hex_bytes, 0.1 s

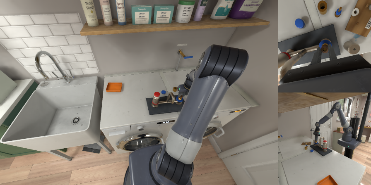R 324 612 516, -3 98 19, 99 0 13, 25. Camera 722, 0 75 67, 100 0 0

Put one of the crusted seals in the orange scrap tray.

8077FC7CA800800800E08
